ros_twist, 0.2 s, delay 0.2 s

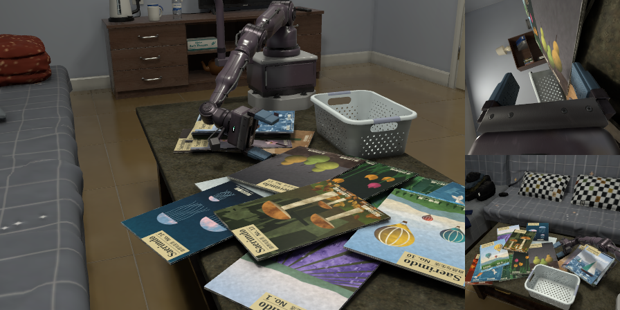R 540 -260 71, 74 62 -24, -22 -11 -97, 94. Camera 1714 -707 503, -90 27 -35, 30 95 -3

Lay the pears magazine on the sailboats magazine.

twist: {linear: {x: 0.036, y: 0.030, z: -0.011}, angular: {x: 0.00, y: 0.00, z: 0.00}}
gripper: {position: 0.094}
